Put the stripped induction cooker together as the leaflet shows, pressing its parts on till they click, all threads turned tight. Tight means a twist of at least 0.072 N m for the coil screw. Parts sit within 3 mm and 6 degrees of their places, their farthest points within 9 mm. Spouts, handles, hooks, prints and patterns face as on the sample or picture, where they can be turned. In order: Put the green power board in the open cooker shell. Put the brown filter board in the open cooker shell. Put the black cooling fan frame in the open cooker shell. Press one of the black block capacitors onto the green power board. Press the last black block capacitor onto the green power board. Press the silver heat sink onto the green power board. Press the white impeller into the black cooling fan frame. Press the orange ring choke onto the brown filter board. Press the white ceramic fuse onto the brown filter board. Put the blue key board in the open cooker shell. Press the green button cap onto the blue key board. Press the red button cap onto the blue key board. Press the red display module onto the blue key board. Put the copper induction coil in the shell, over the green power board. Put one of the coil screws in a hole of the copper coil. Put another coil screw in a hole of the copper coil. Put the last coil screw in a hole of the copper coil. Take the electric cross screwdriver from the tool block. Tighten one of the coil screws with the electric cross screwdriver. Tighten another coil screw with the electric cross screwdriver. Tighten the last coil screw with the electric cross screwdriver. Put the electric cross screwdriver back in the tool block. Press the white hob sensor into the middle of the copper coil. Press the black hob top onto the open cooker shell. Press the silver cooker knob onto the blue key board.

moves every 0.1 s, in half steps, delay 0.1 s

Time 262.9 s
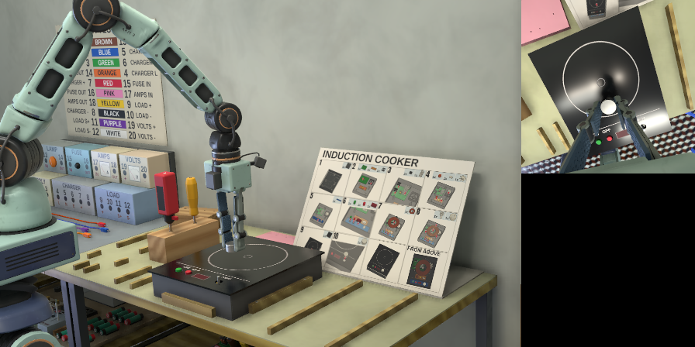C513 R474629650500600500567500426029e417497628

R477502399499488502500
R477506407497490501500
R481510420498492499500
R488514447
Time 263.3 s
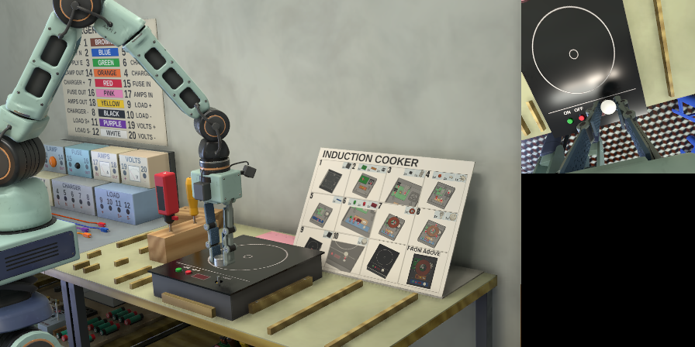C513 R469630629500600500572500431029e412494618

R493516471
R499510490
hold
hold
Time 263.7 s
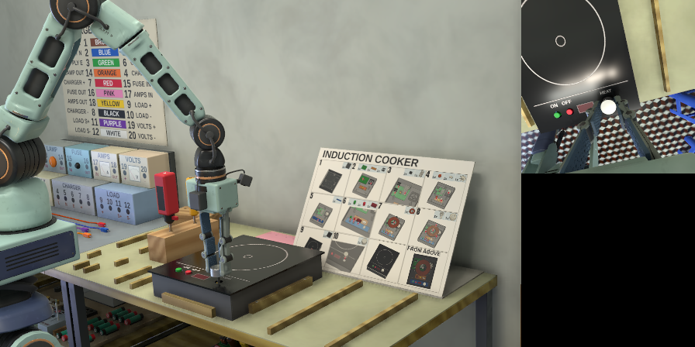C513 R468632623500600500573500432029e412494614

R500500500
R500504500
R500506500
R500508500
R500510500
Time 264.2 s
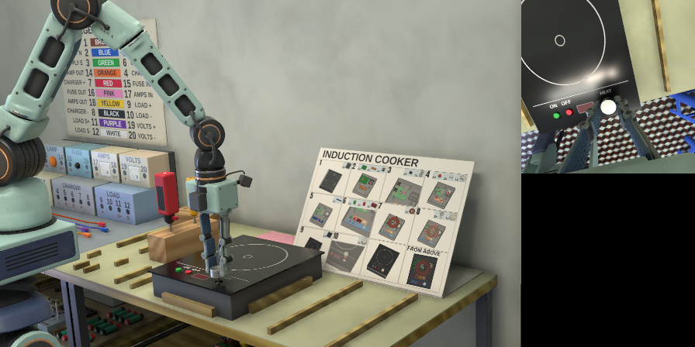C513 R468633623500600500573500432029e413495614

R500512500
R500510500
R500508500
R500506500
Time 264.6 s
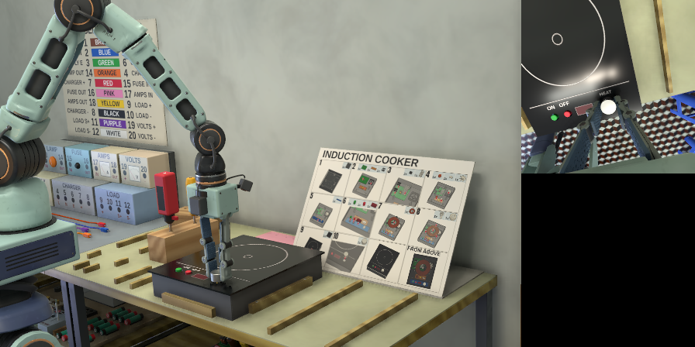C513 R468635623500600500573500432029e414496614

hold
hold
R500508500
R500514500
R500518500
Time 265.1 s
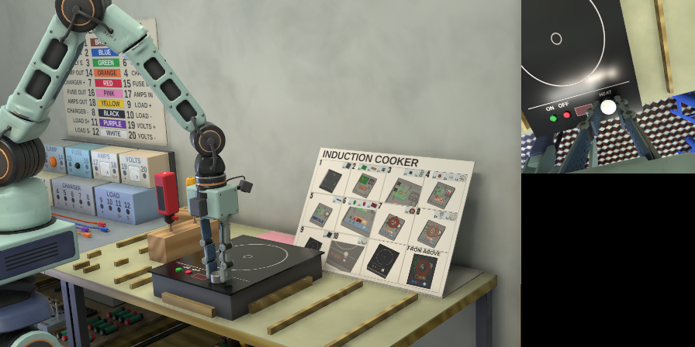C513 R468636623501600500573499432029e415496614

R500522500
R500522500502500501500
R500522500
hold
